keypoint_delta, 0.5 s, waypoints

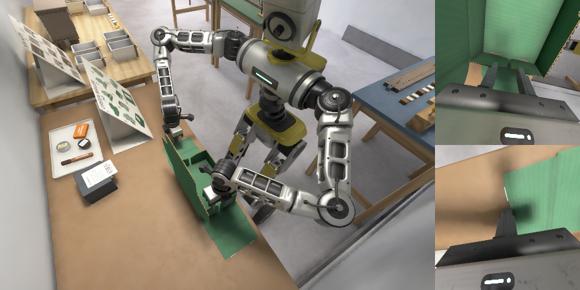R -180 792 650, -2 100 3, 52 4 -85, 0. L 26 724 306, -4 100 -1, 85 4 52, 40. Base. Camera 806, 2 79 62, 100 -3 0

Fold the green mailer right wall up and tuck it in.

R493478509518503471518497471 L498514497508499504501501499 B500500500
